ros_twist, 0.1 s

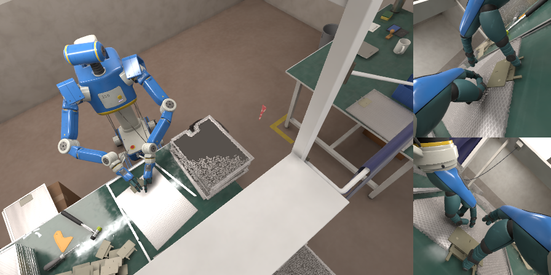R 730 -73 38, 39 14 -91, 86 29 42, 96, tips 15 -8 124, 21 106 124, 4 106 125. L 733 5 -7, 26 -13 -96, -86 42 -29, 0, tips 33 -78 95, 29 -112 121, 5 -40 63. Base. Camera 1537 137 1470, -53 18 -83, 44 90 -8

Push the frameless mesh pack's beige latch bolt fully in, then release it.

right_twist: {linear: {x: -0.028, y: -0.012, z: 0.021}, angular: {x: 0.00, y: 0.00, z: 0.00}}
right_gripper: {position: 0.094}
right_thumb: {thumb_x: -0.002, thumb_y: -0.010, thumb_z: -0.010}
right_index: {index_x: 0.000, index_y: 0.000, index_z: 0.000}
right_middle: {middle_x: 0.000, middle_y: 0.000, middle_z: 0.000}
left_twist: {linear: {x: 0.017, y: -0.005, z: 0.027}, angular: {x: 0.00, y: 0.00, z: 0.00}}
left_gripper: {position: 0.000}
left_thumb: {thumb_x: 0.000, thumb_y: 0.000, thumb_z: 0.000}
left_index: {index_x: 0.000, index_y: 0.000, index_z: 0.000}
left_middle: {middle_x: 0.000, middle_y: 0.000, middle_z: 0.000}
cmd_vel: {linear: {x: 0.000, y: 0.000}, angular: {z: 0.00}}
